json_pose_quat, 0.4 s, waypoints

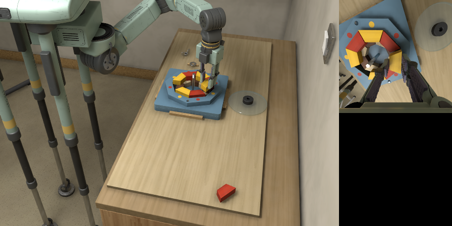R 634 -25 971, 0 1 -100, 86 -50 0, 29. Base. Camera 616 -1156 1771, -8 76 -65, 99 11 0
{"arm": {"position": [0.634, -0.025, 0.971], "rotation": [0.003, -0.867, -0.499, 0.000], "gripper": 0.029}, "base": [0.000, 0.000, 0.000]}

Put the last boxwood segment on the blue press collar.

{"arm": {"position": [0.635, -0.024, 0.962], "rotation": [0.003, -0.865, -0.502, 0.000], "gripper": 0.019}}
